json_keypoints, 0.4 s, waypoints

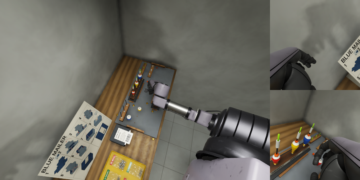R 376 -481 196, 15 10 -98, 56 -83 0, 6, tips 15 31 108, 22 62 109, 5 43 74, -11 40 66, -27 38 59. L 450 340 395, 0 0 -100, -100 0 0, 96, tips 15 12 123, 26 -105 124, 5 -106 125, -16 -106 122, -40 -102 103. Base. Head -54 60. Camera 199 -54 987, 29 -40 -87, -81 -58 0
{"right": {"points": [358.3, -493.6, 313.6, 368.9, -470.4, 195.6, 383.7, -492.3, 195.6], "thumb": [15.2, 31.4, 108.3], "index": [22.3, 62.2, 109.5], "middle": [5.0, 43.5, 74.4], "ring": [-11.3, 39.9, 65.9], "little": [-27.0, 37.6, 59.0]}, "left": {"points": [449.6, 339.7, 515.3, 391.6, 339.9, 395.3, 507.6, 340.0, 395.3], "thumb": [15.0, 12.0, 123.1], "index": [25.9, -105.4, 124.4], "middle": [5.0, -106.2, 125.3], "ring": [-16.1, -106.3, 121.7], "little": [-39.7, -102.0, 103.2]}, "base": [0.0, 0.0, 0.000], "head": [-0.948, 1.052]}

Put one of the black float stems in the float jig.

{"right": {"points": [446.4, -360.8, 296.0, 457.3, -338.2, 177.8, 472.4, -360.7, 178.1], "thumb": [15.1, 30.6, 108.9], "index": [22.3, 62.6, 109.5], "middle": [5.0, 43.5, 74.6], "ring": [-11.5, 40.1, 65.8], "little": [-27.3, 37.7, 59.0]}, "left": {"points": [449.5, 340.0, 515.6, 391.5, 340.0, 395.6, 507.5, 340.0, 395.6], "thumb": [15.0, 11.9, 123.1]}, "base": [-0.1, 0.2, 0.000]}
